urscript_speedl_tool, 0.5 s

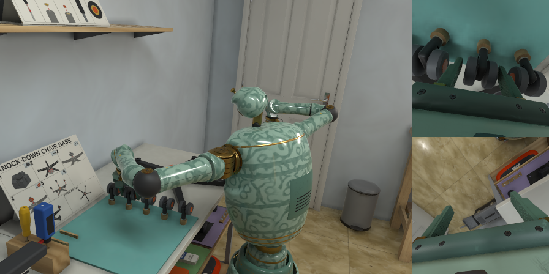R 400 631 1814, 0 100 1, -69 1 -72, 110. L -271 726 1291, 10 96 26, -94 0 35, 66. Base. Camera 791, 2 32 95, 100 -7 0

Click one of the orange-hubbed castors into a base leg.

speedl(in_tool([0.000, 0.000, 0.000, 0.00, 0.00, 0.00]), a=5) # right
rq_move(0) # right
speedl(in_tool([0.000, -0.001, 0.000, 0.00, 0.00, 0.00]), a=5) # left
rq_move(195) # left
set_base([0.000, 0.000, 0.000])
